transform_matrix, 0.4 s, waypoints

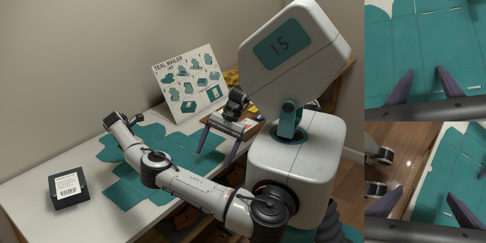R 349 -113 855, 22 38 -90, 97 1 24, 110. L 602 -18 819, -9 -42 -90, -97 23 -1, 60. Base. Camera -58 747 1606, 45 -72 -52, -86 -50 -5
right matrix: -0.098 0.970 0.223 0.349 0.927 0.008 0.376 -0.113 0.363 0.244 -0.899 0.855; gripper: 0.110
left matrix: -0.213 -0.973 -0.093 0.602 -0.879 0.232 -0.417 -0.018 0.427 -0.007 -0.904 0.819; gripper: 0.060
base: 0.000 0.000 0.000

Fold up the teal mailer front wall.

right matrix: -0.090 0.970 0.227 0.350 0.927 -0.002 0.374 -0.091 0.364 0.244 -0.899 0.854
left matrix: -0.089 -0.995 -0.037 0.566 -0.902 0.096 -0.421 0.023 0.422 -0.004 -0.906 0.810
